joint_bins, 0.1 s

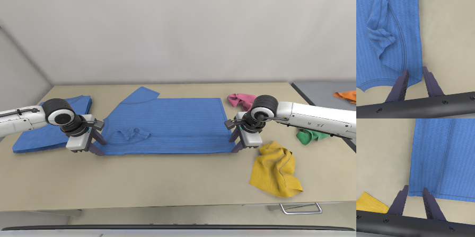R joints 75 54 -95 109 -109 74 -33, 432 -249 838, 8 -1 -100, 100 2 8, 40. L joints 79 68 -102 110 75 -68 -38, 417 337 839, 8 0 -100, -99 -10 -8, 40. Torso joints 403. Base. Head 0 50. Camera 147 0 1367, 64 0 -77, 0 -100 0

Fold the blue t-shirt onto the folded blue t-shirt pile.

127 128 127 128 127 126 128 80 125 128 130 128 126 129 125 79 129 128 128 128 128 128
